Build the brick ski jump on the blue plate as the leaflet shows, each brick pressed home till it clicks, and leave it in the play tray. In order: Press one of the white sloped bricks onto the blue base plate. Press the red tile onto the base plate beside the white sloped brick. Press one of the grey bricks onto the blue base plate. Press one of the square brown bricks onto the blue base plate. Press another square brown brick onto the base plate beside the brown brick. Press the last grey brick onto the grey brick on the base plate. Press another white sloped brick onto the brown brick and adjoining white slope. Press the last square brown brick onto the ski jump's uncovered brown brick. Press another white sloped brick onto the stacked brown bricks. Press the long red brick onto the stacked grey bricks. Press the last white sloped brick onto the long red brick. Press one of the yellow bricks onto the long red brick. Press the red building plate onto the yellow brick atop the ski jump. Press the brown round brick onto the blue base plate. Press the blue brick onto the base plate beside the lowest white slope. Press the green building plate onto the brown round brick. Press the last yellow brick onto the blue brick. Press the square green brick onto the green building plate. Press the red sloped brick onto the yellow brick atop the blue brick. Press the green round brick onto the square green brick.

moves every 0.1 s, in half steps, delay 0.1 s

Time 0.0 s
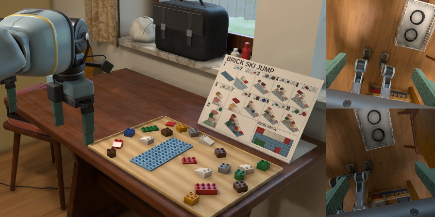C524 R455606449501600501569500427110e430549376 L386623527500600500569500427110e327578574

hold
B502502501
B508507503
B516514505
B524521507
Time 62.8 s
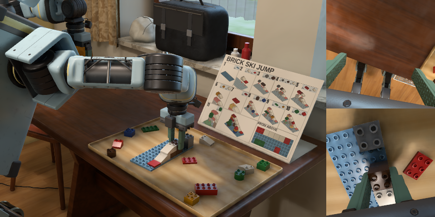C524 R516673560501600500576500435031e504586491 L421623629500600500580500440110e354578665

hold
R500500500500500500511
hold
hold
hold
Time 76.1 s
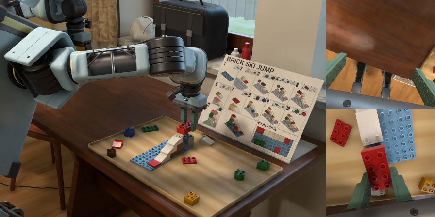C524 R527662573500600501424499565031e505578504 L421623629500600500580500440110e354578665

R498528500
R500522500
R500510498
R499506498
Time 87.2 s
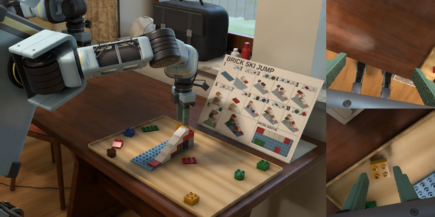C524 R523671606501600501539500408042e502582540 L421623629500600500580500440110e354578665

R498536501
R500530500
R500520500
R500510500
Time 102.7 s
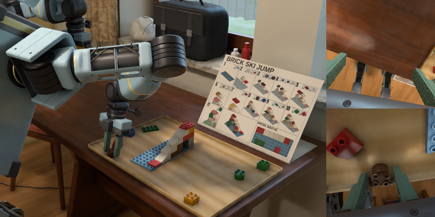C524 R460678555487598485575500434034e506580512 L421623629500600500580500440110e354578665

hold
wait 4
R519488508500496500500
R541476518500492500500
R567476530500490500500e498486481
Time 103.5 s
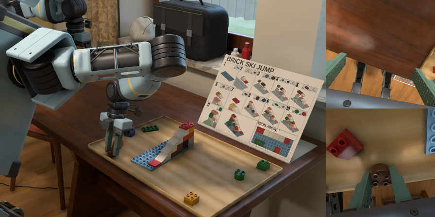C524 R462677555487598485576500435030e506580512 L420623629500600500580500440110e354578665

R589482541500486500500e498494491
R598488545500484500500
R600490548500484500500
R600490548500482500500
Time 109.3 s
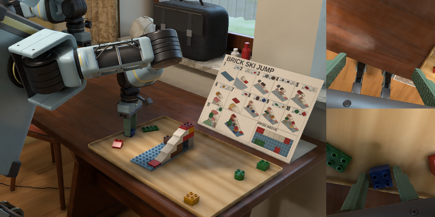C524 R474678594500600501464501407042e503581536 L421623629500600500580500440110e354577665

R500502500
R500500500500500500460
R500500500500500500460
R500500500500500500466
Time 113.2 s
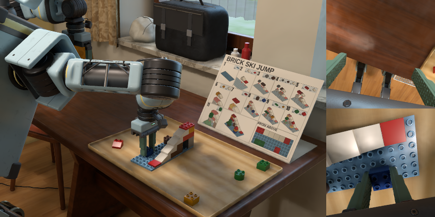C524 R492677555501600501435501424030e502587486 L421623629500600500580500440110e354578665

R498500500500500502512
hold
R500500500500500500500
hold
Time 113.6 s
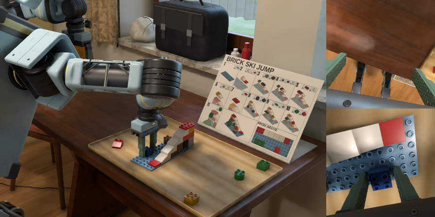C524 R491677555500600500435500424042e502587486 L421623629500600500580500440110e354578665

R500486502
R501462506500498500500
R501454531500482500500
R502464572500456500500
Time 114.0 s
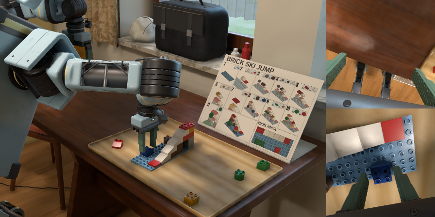C524 R492672556500600501437500422042e502587485 L421623629500600500580500440110e354578665

R500482605500438500500
R500498615498432500500e514470637
R500508615500430500500
R501512613502432500500
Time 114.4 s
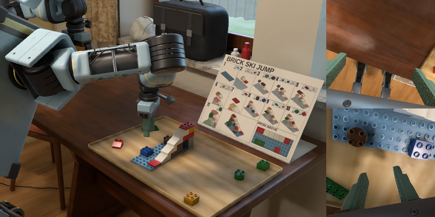C524 R492669578500600500479500402042e505578508 L421623629500600500580500440110e354578665

R500510607502436500500
R499508592500444500500
R501508574500456500500
R502506552502468500500
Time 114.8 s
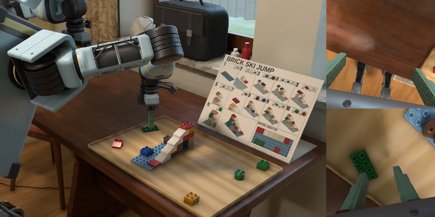C524 R491671600500600500524500403042e503578532 L420623629500600500580500440110e354578665

R501502531502482500500
R501500513502492499500
hold
hold
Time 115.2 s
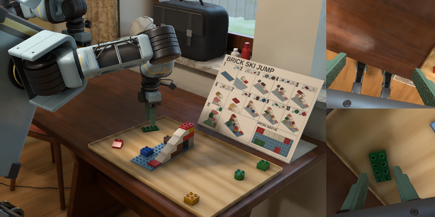C524 R492672606500600501536501407042e502579539 L421623629500600500580500440110e354578665

hold
R500518500
R498534501
R498538500
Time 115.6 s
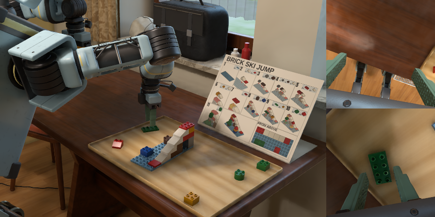C524 R492674606501600501536501407042e502580539 L420623629500600500580500440110e354578665

R500532500
R500522500
R500508500
R500502500
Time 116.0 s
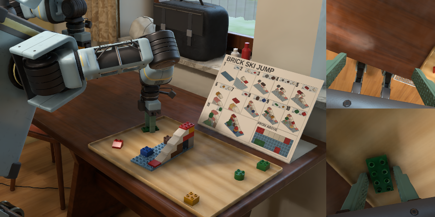C524 R492680606501600501536501407042e502584541 L421623629500600500580500440110e354578665

R500500500500500500460
R500500500500500500460
R500500500500500500460
R500500500500500500469
hold
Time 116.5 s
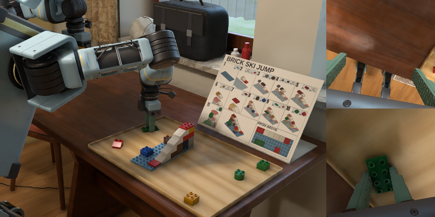C524 R492680606501600501536501407031e502584541 L421623629500600500580500440110e354578665

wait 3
R510490482500492500500
R523480462500482502500
R534470442500472502500e519492428
R541464427498466500500
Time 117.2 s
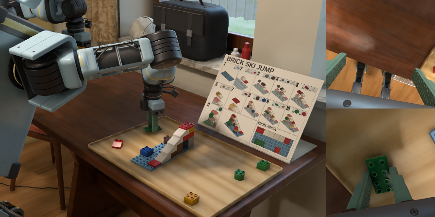C524 R495677601500600501545501411031e503582537 L420623629500600500580500440110e354578665

R546460424500464500500
R544464424500464500500
R541474429498468500500
R534488440498472500500
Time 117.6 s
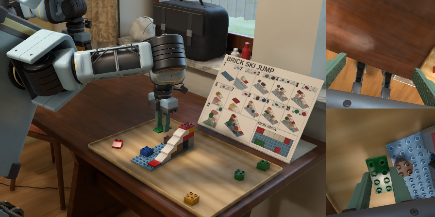C524 R505669584500600502567501426031e506580516 L421623629500600500580500440110e354578665

R524506460498480501500
R512518482498488500500
R505518495
R500510500500500500500
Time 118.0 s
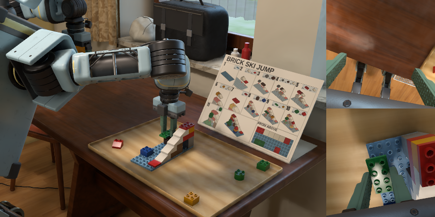C524 R509670577500600500576500435031e506581507 L421623629500600500580500440110e354578665

hold
R500502500
hold
R500500500
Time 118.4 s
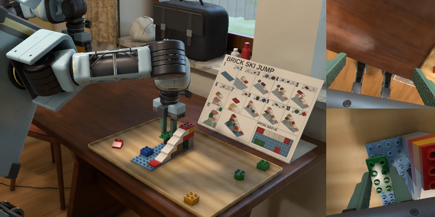C524 R509672577500600500576500435031e506581508 L421623629500600500580500440110e354578665

hold
R500502500
R500506502
R500508502
R500510500
R500514500502500499500
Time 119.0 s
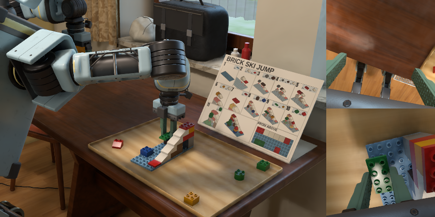C524 R509672577500600500576500435031e506582508 L421623629500600500580500440110e354578665

R500516500
R500520498
R500520498
hold
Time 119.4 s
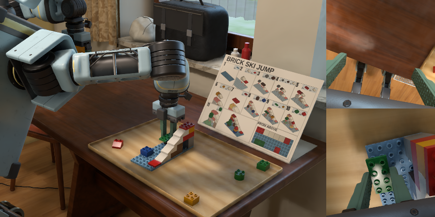C524 R509674577501600501576500435031e506582508 L420623628500600500580500440110e354578665

R500518498
R500510498
R499502498
hold
R500500500
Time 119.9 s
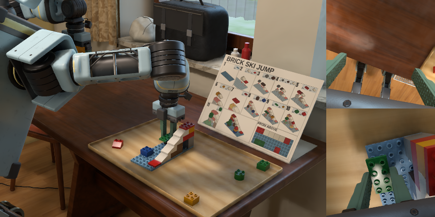C524 R509674577501600501576500435031e506582508 L420623629500600500580500440110e354578665

hold
hold
R500500500500500502511
hold
hold
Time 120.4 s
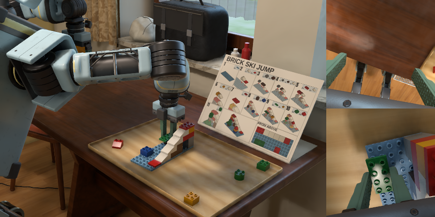C524 R509674577500600501576500435036e506582508 L420623629500600500580500440110e354578665

hold
R500496500
R500474500e499498487
R500444500
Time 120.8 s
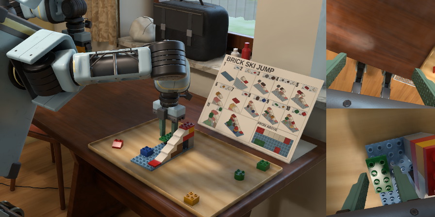C524 R509673577500600501576501435042e506582508 L421623629500600500580500440110e354578665

R501414494
R504400482
R507420450
R515452415498500500500
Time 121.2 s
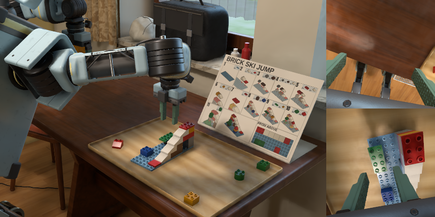C524 R510654574500600502576501435042e504578501 L420623629500600500580500440110e354578665

R520492396
R521520390
R522532388
R522536388
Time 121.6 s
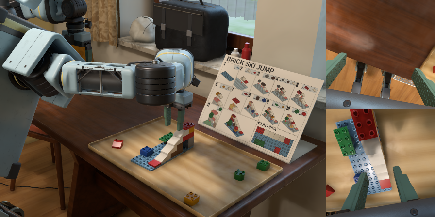C524 R514653551501600501576500435042e499587478 L421623629500600500580500440110e354578665

R521538390e438590412
R521538390
R522538388498502500500
R522538388
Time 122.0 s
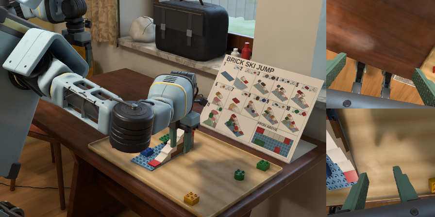C524 R518661528501600501576501435042e486607459 L421623629500600500580500440110e354578665

R520538388
R521538390
R519532402
R517526418498502500500e460508476
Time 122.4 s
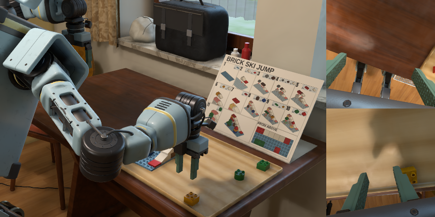C524 R523668504501600501576501434042e470619449 L420623629500600500580500440110e354578665

R512522437
R508514457
R505506479
R502502492
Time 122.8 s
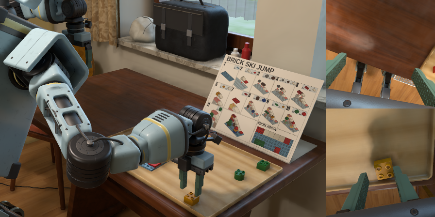C524 R525672492501600501575500434042e463621445 L421623629500600500580500440110e354578665

hold
hold
R502516499
R505530497
R504530499
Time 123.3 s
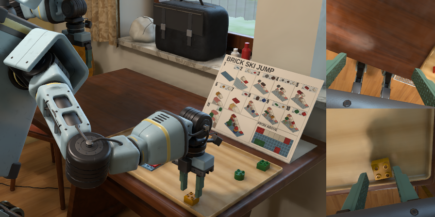C524 R525674491501600501575500434042e463621445 L420623629500600500580500440110e354578665

R502526500
R500518500
R500508500
hold
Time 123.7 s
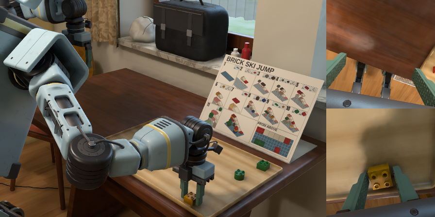C524 R526679491501600501575500434042e463622445 L421623629500600500580500440110e354578665

hold
R500500500500500500460
R500500500500500500460
R500500500500500500464
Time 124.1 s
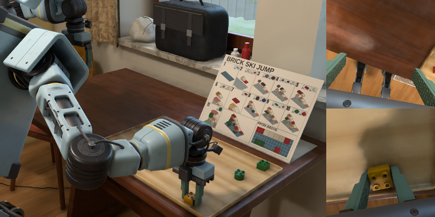C524 R526680491501600501575500434031e463622445 L421623629500600500580500440110e354578665

hold
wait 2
R489486520
R476472544
R460470575
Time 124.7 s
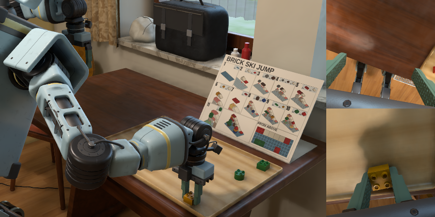C524 R525679493501600501575500434031e463622445 L421623629500600500580500440110e354578665

R447478597
R442482608500498502500
R442484608e557472530
R440484609502498500500e565462538
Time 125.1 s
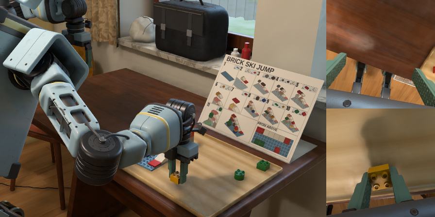C524 R515673512501600500575499434031e469620449 L420623629500600500580500440110e354578665

R440486607e573452550
R446486602e582430564
R448488599e584404579
R451492589e577390594
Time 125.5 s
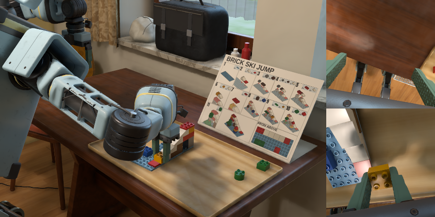C524 R502670535501600500576499435031e486608460 L420623629500600500580500440110e354578665

R456492582e564390603
R462502565e544418594
R476510544
R489512522
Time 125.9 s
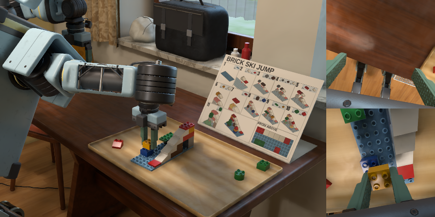C524 R492669553501600500576499435031e500586481 L420623629500600500580500440110e354578665

R498510510
hold
hold
hold
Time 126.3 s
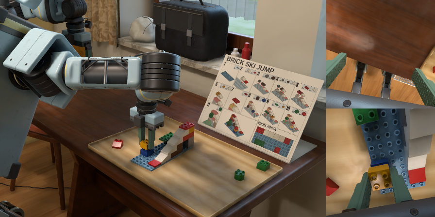C524 R491671556500600501576500435031e502583486 L421623629500600500580500440110e354578665

R502502499
R502506499
R500508498
R500508500
R500512500
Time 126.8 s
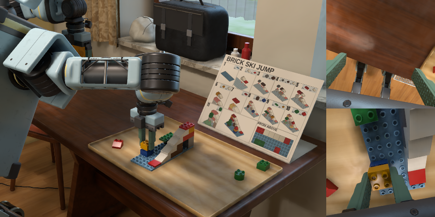C524 R491672556500600501576500435031e502584486 L421623629500600500580500440110e354578665

R500516500
R500520500
R500518500
hold
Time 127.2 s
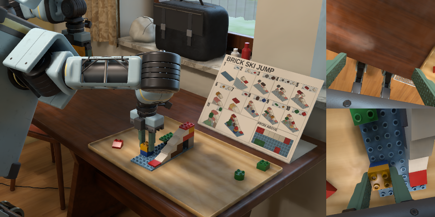C524 R491673556501600501576500435031e502583487 L420623628500600500580500440110e354578665

hold
R500510500
R500502500
R500500500
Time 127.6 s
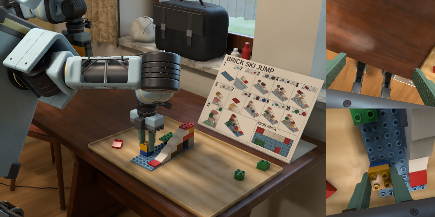C524 R491673556500600501576500435031e502583487 L420623629500600500580500440110e354578665

hold
hold
R500500500500500500511
hold
hold
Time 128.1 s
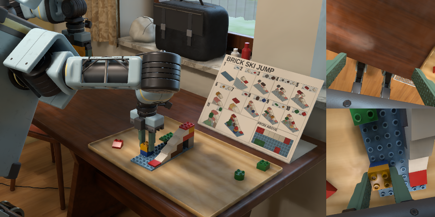C524 R491673556500600501576500435031e502583487 L420623629500600500580500440110e354578665

hold
R500496500
R502470500
R511440498502500499500
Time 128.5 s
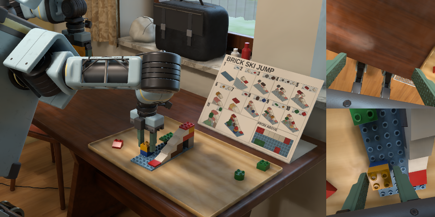C524 R491673556500600501576500435042e502583487 L421623629500600500580500440110e354578665

R540422495505500495500
R575424488508500494500
R606458483510500492500
R626494480510500490500
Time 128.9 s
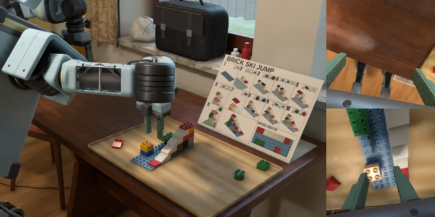C524 R500658554504600505576500435042e498587476 L420623629500600500580500440110e354578665

R632516479510500490500
R630524479510500490500
R633526477510500490500
R633526477510500490500
